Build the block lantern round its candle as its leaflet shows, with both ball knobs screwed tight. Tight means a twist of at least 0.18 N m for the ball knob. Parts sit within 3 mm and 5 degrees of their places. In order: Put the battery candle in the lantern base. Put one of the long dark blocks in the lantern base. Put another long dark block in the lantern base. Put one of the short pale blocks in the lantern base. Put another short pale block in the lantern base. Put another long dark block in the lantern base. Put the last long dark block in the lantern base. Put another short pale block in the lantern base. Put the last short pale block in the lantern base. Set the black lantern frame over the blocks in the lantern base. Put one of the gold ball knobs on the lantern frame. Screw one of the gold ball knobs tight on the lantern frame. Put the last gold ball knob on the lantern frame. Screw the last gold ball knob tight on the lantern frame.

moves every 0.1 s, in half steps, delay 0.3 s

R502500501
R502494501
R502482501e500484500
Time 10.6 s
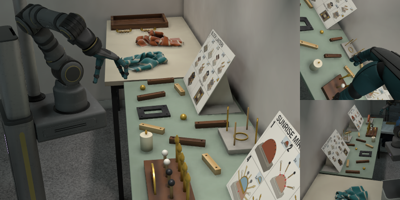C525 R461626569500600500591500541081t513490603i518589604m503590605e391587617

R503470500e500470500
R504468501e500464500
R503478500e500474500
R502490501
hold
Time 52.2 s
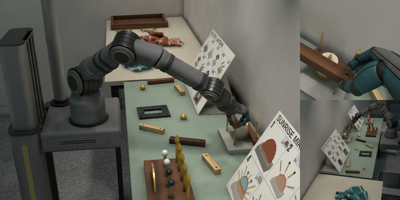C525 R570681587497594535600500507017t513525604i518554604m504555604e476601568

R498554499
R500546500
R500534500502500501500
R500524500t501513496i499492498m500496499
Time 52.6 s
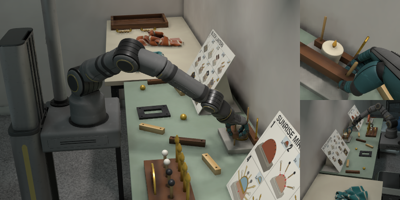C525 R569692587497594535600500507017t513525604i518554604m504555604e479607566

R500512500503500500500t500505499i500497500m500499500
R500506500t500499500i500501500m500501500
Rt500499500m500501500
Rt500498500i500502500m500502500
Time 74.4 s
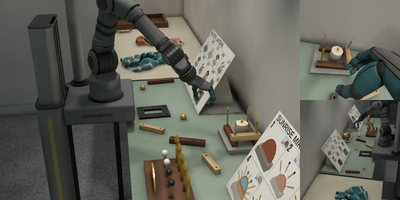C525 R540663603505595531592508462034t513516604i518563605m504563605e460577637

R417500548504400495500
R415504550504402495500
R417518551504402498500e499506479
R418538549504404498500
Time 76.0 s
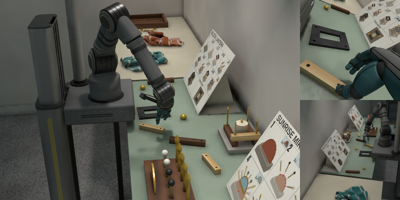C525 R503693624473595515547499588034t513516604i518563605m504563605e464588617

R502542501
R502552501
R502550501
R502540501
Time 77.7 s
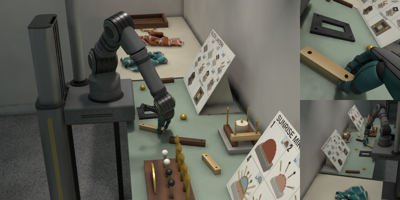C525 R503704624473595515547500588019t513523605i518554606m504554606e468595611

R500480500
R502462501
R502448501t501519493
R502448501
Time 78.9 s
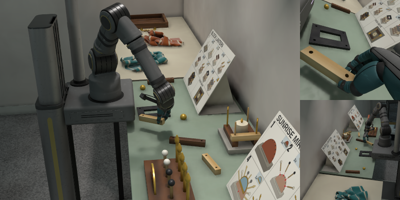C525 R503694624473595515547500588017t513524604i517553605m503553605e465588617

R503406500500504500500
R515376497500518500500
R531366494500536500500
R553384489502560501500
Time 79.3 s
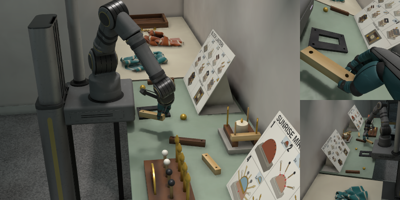C525 R503687624473595515547500588017t513524604i517554605m503553605e463586620

R570418485502582501500
R579458482503594500500
R585482482503600500500
R584498483501600498500
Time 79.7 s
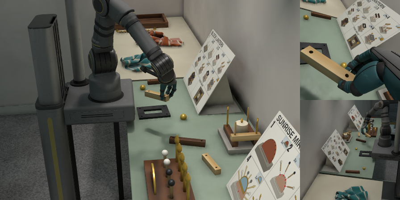C525 R509666623477595520567501574017t513524604i517554605m503553605e457578633

R585502482501602498500
R582506482501602498500t500519493
R584506483501602498500
R582508485500602497500
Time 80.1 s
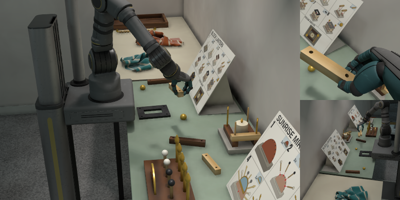C525 R523663621491595530597501526017t513524604i517554605m503553605e455576640

R578508487500598497500
R563508489500578497500
R546504491498556499500
R533502494498540499500
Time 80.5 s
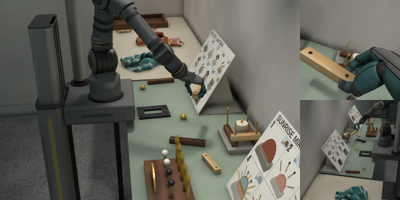C525 R536664618508595531596500474017t513524604i517553605m503554605e455575645

R528502494498532499500
R528502497500530497500
R528504497501530498500
R528504497501532498500
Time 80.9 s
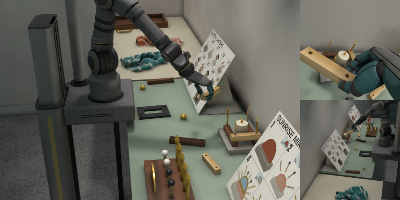C525 R546665616520595525578500437017t513524604i517553605m503554605e457575646

R529504496498534499500
R532504495498538499500e543510543
R535502492498540499500
R536502491498542499500
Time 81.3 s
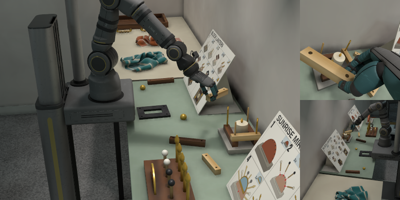C525 R551666616525594522565500424017t513524604i517553605m503554605e462575648

R540502492498546499500
R549504494498556499500
R552506493498560499500
R543508494498550499500
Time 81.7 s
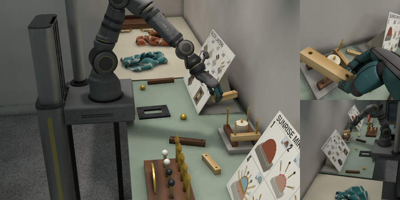C525 R556666614529594515546499411017t513524604i517553605m503554605e469578655

R531506497498534499500
hold
hold
hold
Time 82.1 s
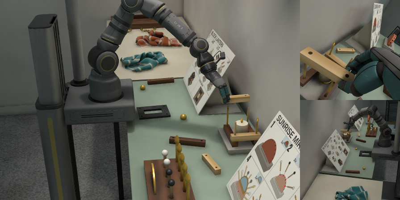C525 R565668613533594504516499401017t513524604i517553605m503554605e480584664

R504504501499502504500
R507508504498504512500
R513514506498504519500
R515518507498504522500
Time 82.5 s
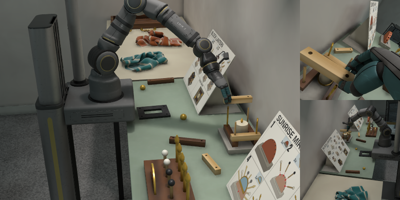C525 R566668613533594502511498401017t513524604i517553605m503554605e483586666

R512520507499502517500
R506518505501502508500
R502514501502500501500
R498510499502500494500
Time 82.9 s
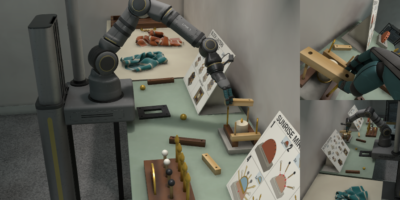C525 R567670614525597500509498400017t513524604i517553605m503554605e487589666

R497510497502500491500
R496508499500500490500
hold
hold
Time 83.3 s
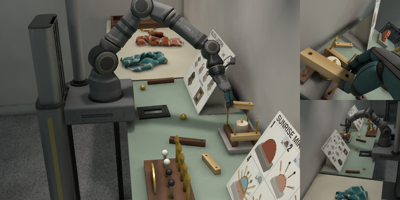C525 R568673614523597501508499400017t512524604i517553605m503554605e489590666

hold
R501500498
hold
R498506499501500496500
R498512499500502490500
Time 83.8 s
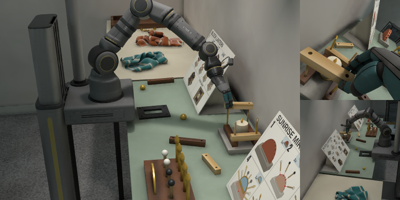C525 R568674615526597500508498400017t512524604i517553605m503554605e488590667

R496526499501502486500
R497540500500500487500
R498554499
R500562500
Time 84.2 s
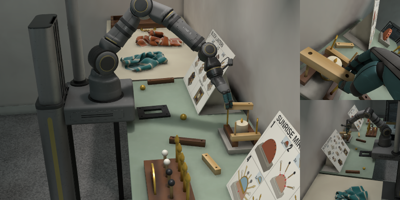C525 R567675614528596501508498400017t512524604i517553605m503553605e488590667

R500564500
R500562500
R500552500501500498500
R498538499501500496500
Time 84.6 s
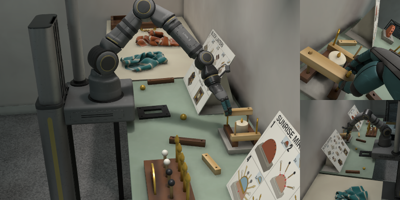C525 R567683614533594501508498400017t512524604i517553605m503554605e491594671

R498522499t501510497i500494498m500496499
Rt501500500i500499500m500499500
R501502498t500499500i500501500m500501500
Rt500499500i500502500m500502500
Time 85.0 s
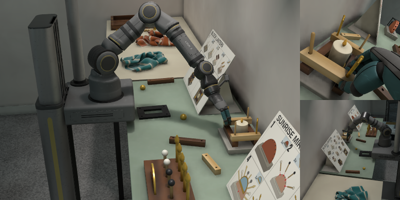C525 R567692615534594501508498400017t512524604i517553605m503554605e496600673

Rt500499500i500502500m500503500
Rt500498500i500503500m500503500
Rt500496500i500504500m500505500
Rt500497500i500504500
hold
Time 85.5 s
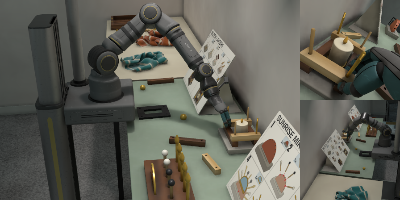C525 R567694615535594501508498400022t513522604i517556605m503556606e496601674

hold
hold
hold
R500488500
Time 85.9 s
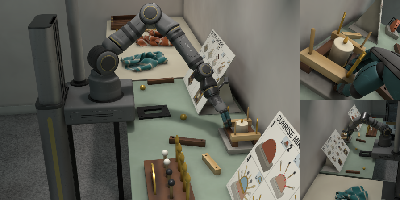C525 R567694614535594501508498400029t512518604i517560605m503561606e496601674

R500470500
R498438499
R498408499e455440473
R499378504500496500500
R495364516500490500500t500497500i500503500m501502499
R481384552500466500500
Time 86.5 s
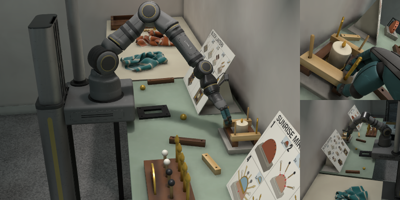C525 R567689615535594501508498400029t512518604i517560605m503561606e494598673

R468418590500440503500m500502500
R458458624500418503500
R456482639500406503500
R455496647500402500500
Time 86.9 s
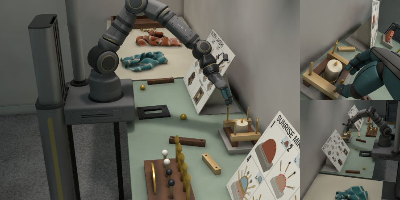C525 R567670616535593502511498401032t512517604i517562605m503562605e481585668

R455500644500404500500
R461502620500420500500
R470502594500438503500
R476502573500452503500
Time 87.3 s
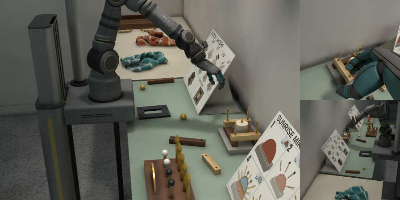C525 R560662637530594517555498417035t512516604i518563605m503563605e463576661

R480502566502458501500
R479500563500458500500
R480500566500456500500
R479500570502452501500
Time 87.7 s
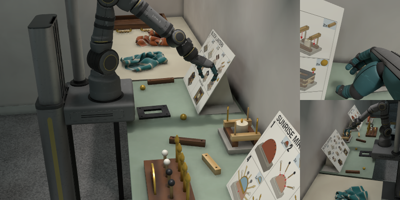C525 R553662657519594528586498450035t512516604i517563605m503563605e456574655

R479498573502450501500
R478496580500446500500
R473496602500434500500
R464498626500418500500
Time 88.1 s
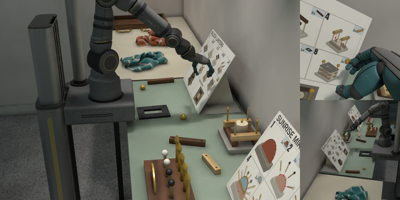C525 R549663670509595531597498476035t512516604i517563605m503563605e455574654

R459498645500406500500
R457498651498402499500
R455498652498402499500
R453500653500402500500
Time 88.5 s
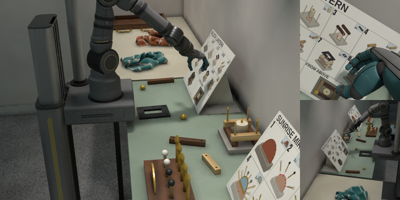C525 R543663687497595532599499513035t512516604i517563605m503563605e456574656

R453500653500402500500
R453500653499400502500
R453500653499400502500
R453504653500402500500
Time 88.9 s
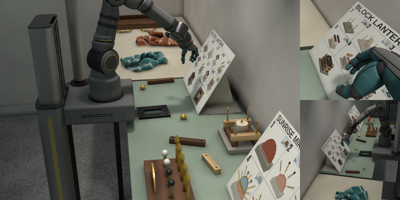C525 R535662713481595524576499565035t512516604i517563605m503563605e463576664

R454518648500406500500
R458540634498414499500
R468584596498438499500
R481618554500464500500
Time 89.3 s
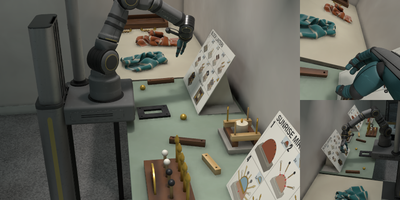C525 R527662739470595509527500596035t512516604i517563605m503563605e473584678

R494632521
R499620504
R501590498501500498500
R501560498
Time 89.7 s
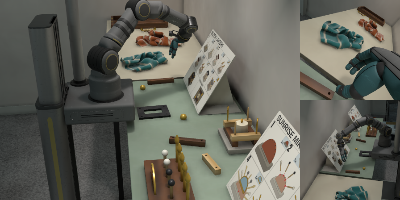C525 R521671757470595495487501599035t512516604i517563605m503563605e484600691

R501530498
R501512498
hold
hold
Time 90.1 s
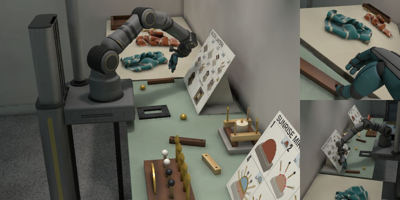C525 R520690758470595495483500599035t512516604i517563605m503563605e488608694

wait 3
R500498497
hold
R501496496
hold
R500498497
hold
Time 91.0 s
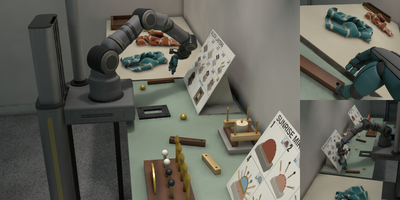C525 R520693758470595495484500599035t512516604i517563605m503563605e489609694

hold
R498506499
R498516499
R497532500500500503500
R497548500
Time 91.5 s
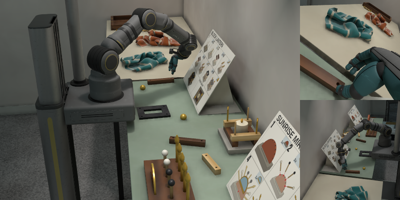C525 R520693758470595495484500599035t512516604i517563605m503563605e488609694

R497552500
R498546499
R498530499
hold
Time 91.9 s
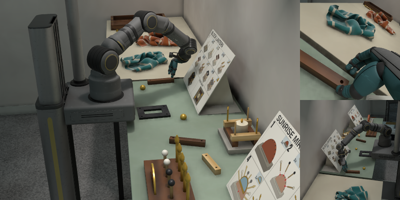C525 R520699759469595495483500599035t512516604i517563605m503563605e490612695

hold
R501500498m500499500
Rt500506500i500494500m500494500
Rt500512500i500489500m500488500
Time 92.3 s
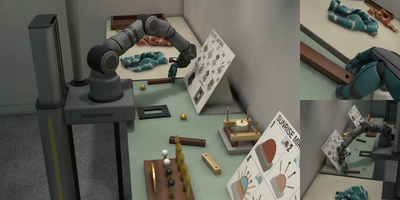C525 R519704759469595495484500599035t512516604i517563605m503563605e491615695

Ri500489500m500488500
Rt500509500i500494500m500494500
Rt501500500i500499500m500499499
Rt501509497i500495498m501497498
Rt502516494i500490496m501494497
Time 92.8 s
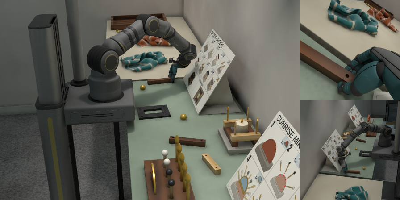C525 R520704759469595495484500599020t512523604i518556605m503555606e491616695

Rt502520493i500488496m501493497
R500492497m500493497
R501484498t502519493i499488496m500492497
R501466498
R500450500500498500500
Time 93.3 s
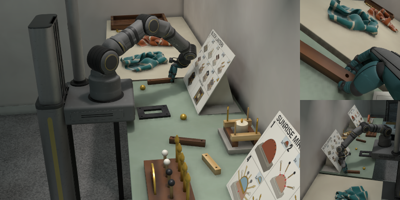C525 R520705759469595495484500599017t513524604i518553605m504554605e491616695

R498446499
R498454499
R501470498
hold
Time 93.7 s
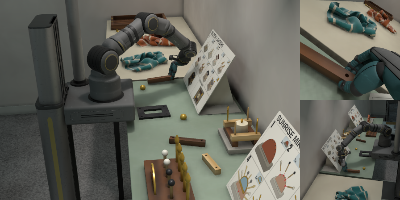C525 R520701759469595495484500599017t513524604i518553605m504554605e490613695

hold
hold
R501496496500502500500
R503490484500506500500
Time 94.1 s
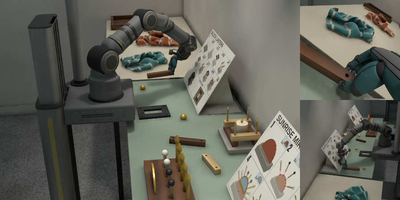C525 R519694759470595495483500599017t513524604i518553605m504554605e489610694

R508480468500514500500e489468486
R517462439500528503500e481442466
R524444411500542503500
R531426383500554503500
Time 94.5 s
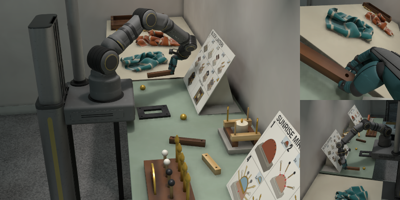C525 R520694758469595495484500599017t513524604i518553605m504554605e489609693

R534418367502562501500
R536412359500566503500
R535412356500566503500
R533416365500562503500
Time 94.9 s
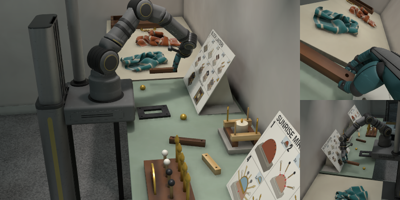C525 R524684743468595504510500599017t513524604i518553605m504554605e485597685

R529426379500556503500
R524444408500542503500
R518462437500530503500
R509480466
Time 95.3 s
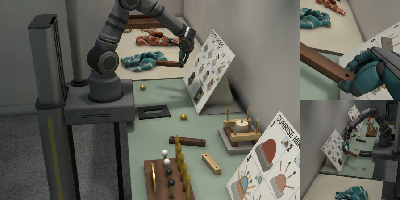C525 R530669719472594517547499588017t513524604i518553605m504554605e474582670

R504490485500506500500
hold
hold
hold
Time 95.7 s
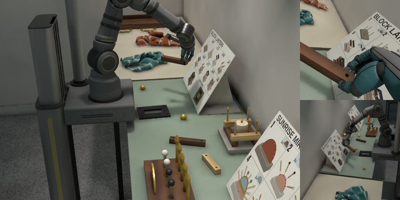C525 R533663709474594522562499579017t513524604i518553605m504554605e467578663

B500498500
B499491500
B497480500
B495469500
B493459500
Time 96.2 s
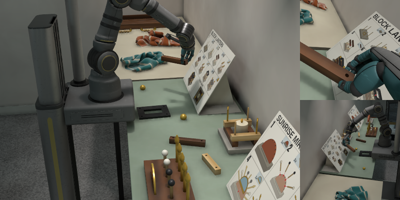C525 R533663709474594521562499579017t513524604i518553605m504554605e467577663

B492451500
B490443500
B490437500
B489433500
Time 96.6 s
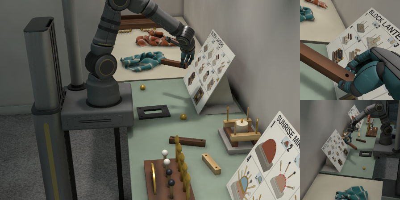C525 R532663695474594521562499579017t513524604i518553605m504554605e466577651

Rt501519494i499487496 B489431500
B488430501
B489431501
B489434500
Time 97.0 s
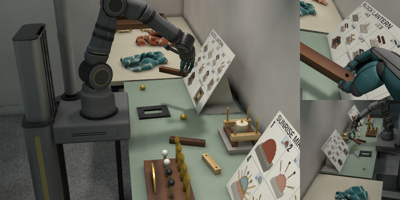C525 R529663668474594521562499579017t513524604i518553605m504554605e463577626

B490438500
B491445500
B492453500
B494462500
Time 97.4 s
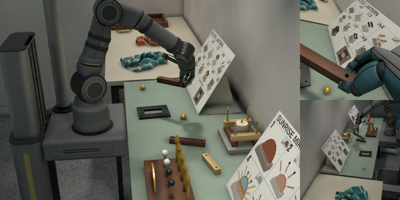C525 R526663640474594522561499579017t513524604i517553605m504553605e461577597

B496471500
B497482500
hold
hold
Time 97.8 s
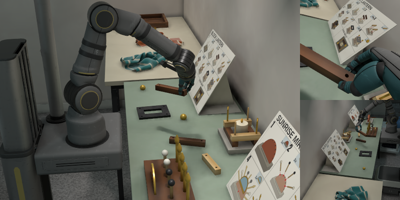C525 R525662621474594522561499579017t513524604i517553605m504553605e459577577

hold
hold
hold
hold
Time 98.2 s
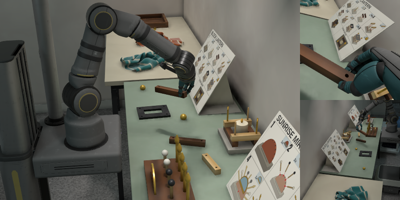C525 R524662618474594522561499579017t513524604i517553605m504553605e458577572

R503500497
R511500493500504500500
R524500486500508500500
R549502475500518500500
R573506464502526501500
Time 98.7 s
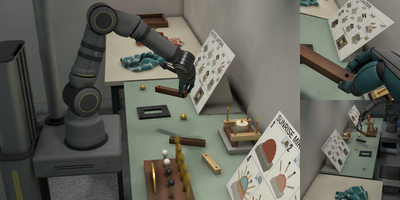C525 R524663619474594521561499579017t513524604i517553605m504553605e458577572

R599508452502536501500
R619510443503542500500
R629510437501546498500
R634510434501548498500
